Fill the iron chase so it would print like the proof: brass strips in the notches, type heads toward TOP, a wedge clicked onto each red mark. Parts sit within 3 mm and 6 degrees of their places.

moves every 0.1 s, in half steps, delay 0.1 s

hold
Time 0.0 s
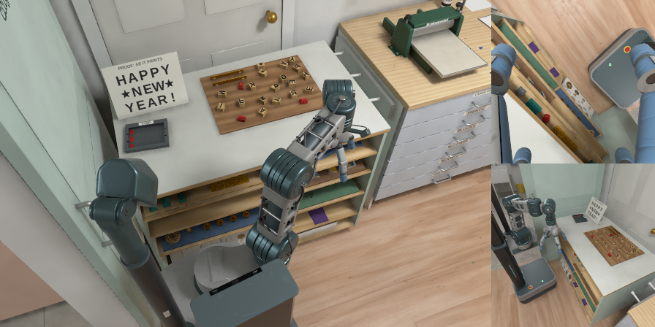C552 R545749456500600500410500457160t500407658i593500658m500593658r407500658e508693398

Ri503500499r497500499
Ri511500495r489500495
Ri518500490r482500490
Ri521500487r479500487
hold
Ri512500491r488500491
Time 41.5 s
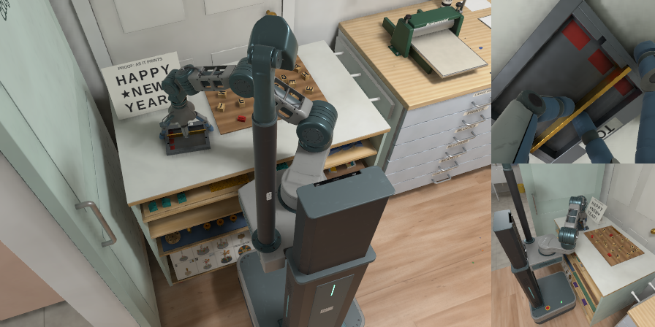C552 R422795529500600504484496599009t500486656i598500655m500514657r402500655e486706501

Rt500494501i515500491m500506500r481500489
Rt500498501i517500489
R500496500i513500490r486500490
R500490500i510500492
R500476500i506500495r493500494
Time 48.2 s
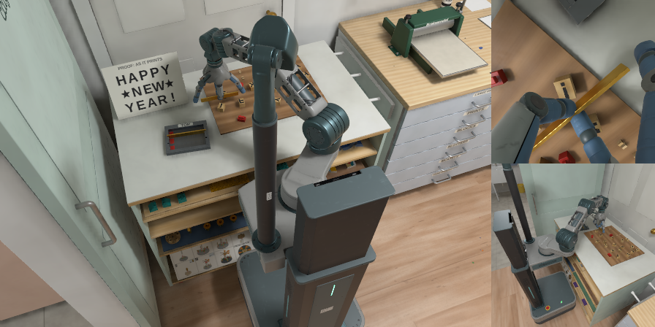C552 R452782560500600501477499597000t500491656i597500655m500509657r402500656e506702513

R445500392498504499500
R437500394498504499500
R432500396499504502500
R427502400499504502500
R430508413498504499500e456510471
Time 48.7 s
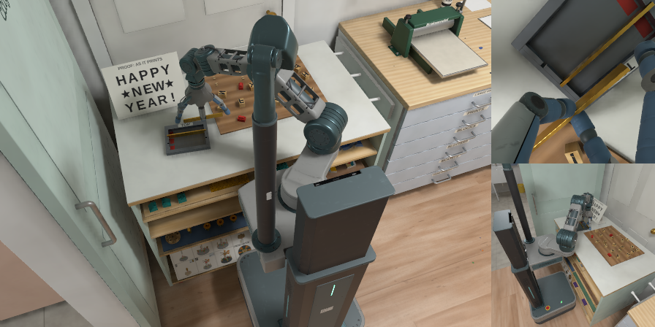C552 R436782532500600501481499598000t500491656i597500655m500509657r402500656e498698501

R435518429498504499500e457518478
R448524447e463518486
R466522465e476512490
R482514482e487508495
Re496506498
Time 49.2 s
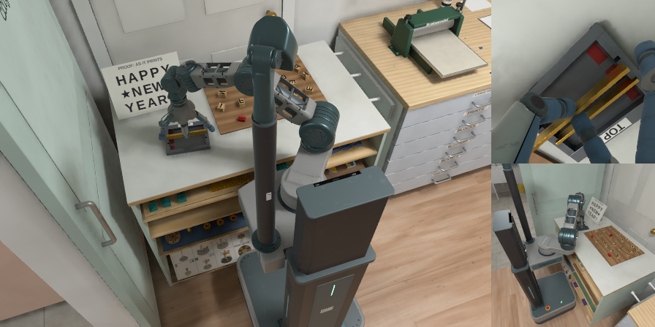C552 R424787519501600500483500599000t500491656i597500655m500509657r403500656e489702498

R498500499
hold
hold
R502508496511500496500
R501512494521500493500
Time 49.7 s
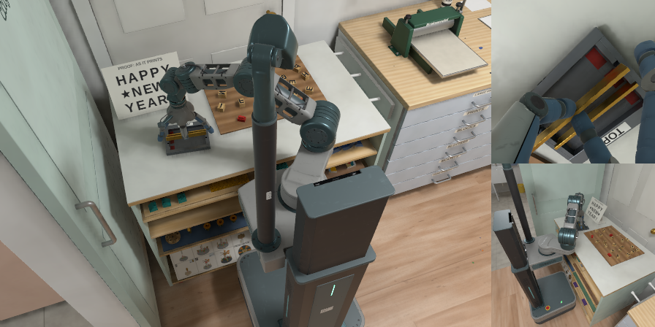C552 R424788519501600502483498599000t500491656i597500655m500509657r403500656e489703496

R500514491517500493500
R500512496
R502510501
R499506502
R499502502
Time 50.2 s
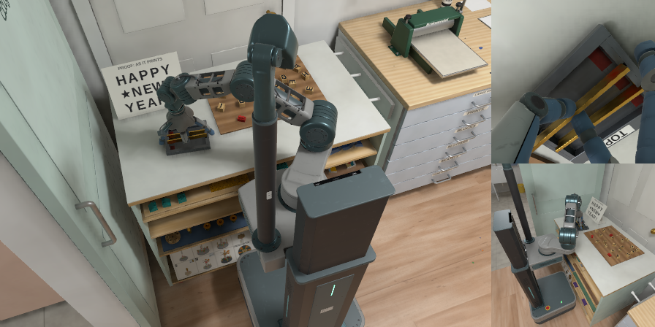C552 R424791518504599510483491598000t500491656i597500655m500509657r403500656e486704493

R500500504
R501500503500502500500
R499502502
R497504501501498503500
R497504501499496506500
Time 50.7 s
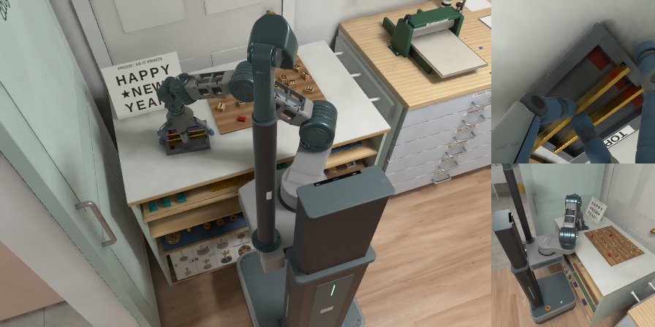C552 R423792519504599510483491598000t500491656i597500655m500509657r403500656e486704493

R498504499498496508500
R501502498499498506500
R501502498500502504500
hold
R499500497499504502500
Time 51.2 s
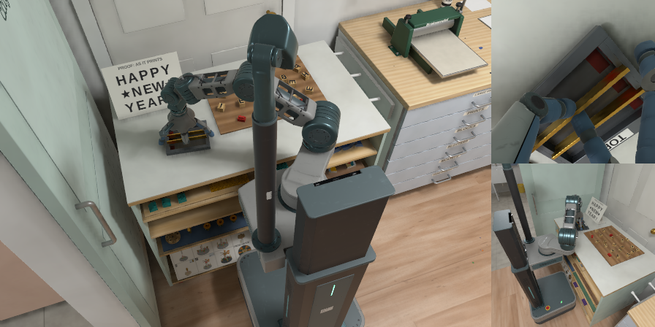C552 R423793519499600509483491598000t500491656i597500655m500509657r403500656e489703493

hold
R500500496
R500502496
R501504498
R500506500500496500500
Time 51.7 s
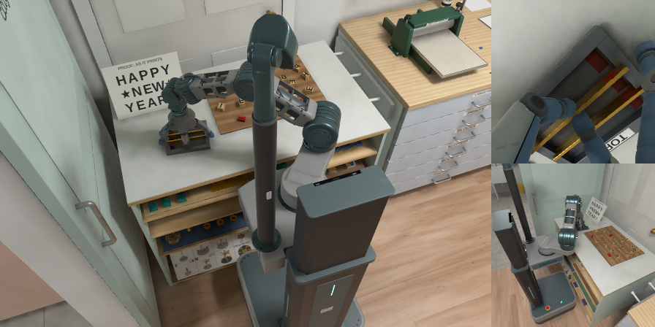C552 R423793519498600509485491598000t500491656i597500655m500509657r403500656e489703493

R500508500
R501510498500500500500
hold
R501502498
hold
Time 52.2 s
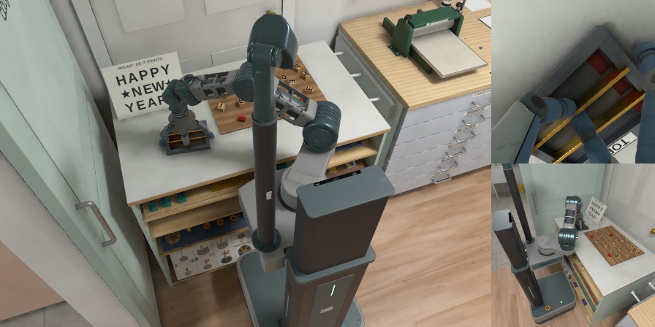C552 R423795519498600509484491598000t500491656i597500655m500509657r403500656e489704493

hold
Rt500509495m500485491
R501500498t500501500m500501500
Rt500498500m500502500
Rt500496500m500503500
Rt500491499i508500496m500507499r492500496
Rt500491500i517500491m500508499r485500491
Rt500494501i516500491m500506500r482500488
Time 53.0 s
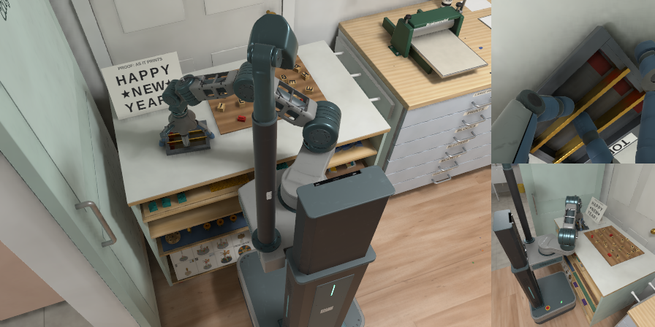C552 R423795519498600509484491598012t500485656i601500654m500515657r399500654e489704493

Ri514500490r483500488
R500496500i512500491r488500491
R500490500i509500492r492500494
R500476500i506500495r495500496
R502460501
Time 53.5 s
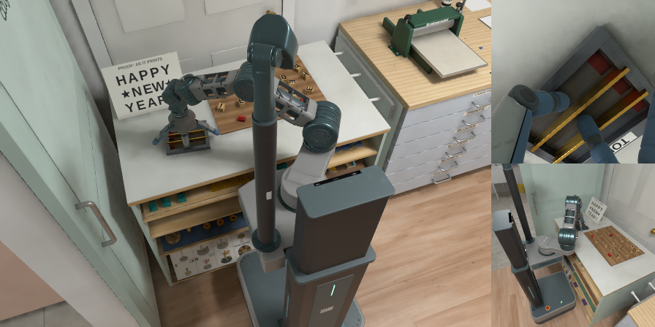C552 R423793519498600509484491598020t500481658i622500640m500520657r378500640e489703493

R508456506498496499500i501500499
R521466515496490498500
R542472532496480498500
R569470550495466497500
R590472566493456496500e565484526
